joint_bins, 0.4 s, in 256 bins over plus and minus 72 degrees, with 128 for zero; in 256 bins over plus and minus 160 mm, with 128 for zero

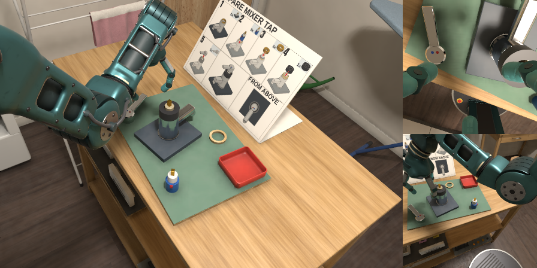R joints -16 26 83 31 -82 131, 531 189 174, 1 1 -100, -38 -93 -1, 76, tips 0 -46 152, 40 23 152, -40 23 152. Torso joints 830. Base. Camera 24 -325 778, 57 36 -73, 62 -78 9

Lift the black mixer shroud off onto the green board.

141 129 128 133 120 118 131 128 128 128 128 128 128 128 128 128 128 128 128 128
